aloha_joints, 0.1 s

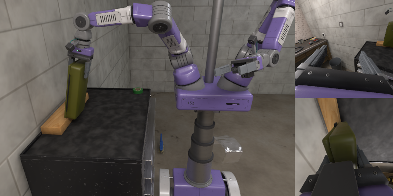R joints 0 45 -102 84 48 69 86, 260 -637 241, 0 -24 -97, 0 97 -24, 58. L joints -23 13 -13 145 131 56 -12, 406 -39 306, 58 -81 -7, -78 -53 -33, 94. Torso joints 344. Camera 1139 -278 536, -91 -6 -42, -6 100 0
[-0.407, 0.228, -0.221, 2.531, 2.279, 0.978, -0.202, 1.00, -0.008, 0.788, -1.785, 1.466, 0.836, 1.206, 1.502, 0.62, 0.344]

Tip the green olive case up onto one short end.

[-0.407, 0.228, -0.221, 2.531, 2.280, 0.978, -0.203, 1.00, -0.007, 0.787, -1.784, 1.465, 0.835, 1.207, 1.502, 0.51, 0.345]
